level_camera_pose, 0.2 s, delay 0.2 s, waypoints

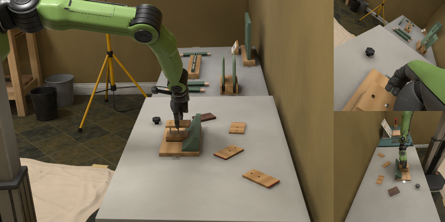R 6 684 1613, 0 100 0, 9 0 100, 52, tips 15 12 125, 24 79 125, 6 79 125, -10 42 57. Base. Camera 771, -2 37 93, 100 5 0
R501671653500600500509500600052t500500500i500500500m500500500r500500500 B500500500

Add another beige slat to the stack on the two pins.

R502680653500600500510500600038t499509499i500496499m500496500
